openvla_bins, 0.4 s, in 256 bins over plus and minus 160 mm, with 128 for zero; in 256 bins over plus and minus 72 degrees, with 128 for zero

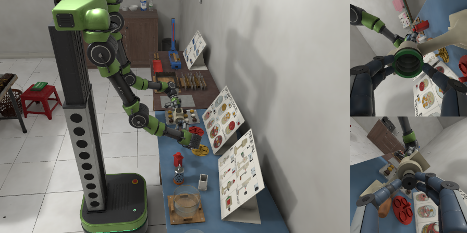R 33 54 1711, -12 -58 80, 62 -67 -39, 25, tips 0 -22 144, 12 20 146, -12 21 146. L 18 -31 1825, 12 57 -81, 46 69 56, 49, tips 0 33 145, 12 -34 146, -12 -33 146. Base. Camera 1961, 3 -81 -58

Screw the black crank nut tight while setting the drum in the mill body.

129 128 128 139 177 60 48 128 128 128 128 128 128 128 128 128 127 129 128 120 87 185 70 128 128 128 128 128 128 128 128 128 128 128 128
